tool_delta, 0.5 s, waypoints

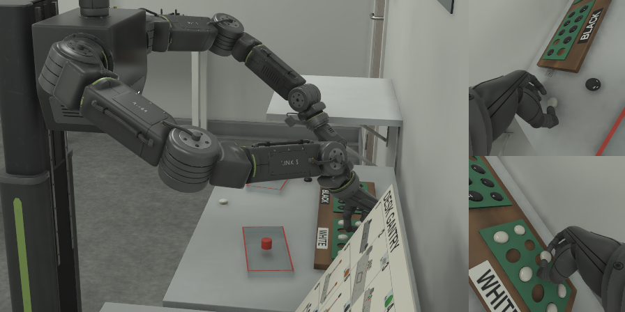R 273 644 1341, 0 100 0, 98 0 21, 9, tips 15 24 90, 15 53 92, 6 38 52, -8 36 47, -18 35 43. L 260 660 1765, 0 100 0, -79 0 62, 16, tips 14 -19 91, 14 -59 92, 6 -36 62, -9 -34 55, -18 -33 50. Base. Camera 1456, 0 33 94, 100 -1 0

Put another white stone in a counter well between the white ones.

R499499515499500500502t500498500i500501500m500500500r500500500l500499501 L500500522500500500493t501497500i501506499m500500499r500500500l501500499 B500500500
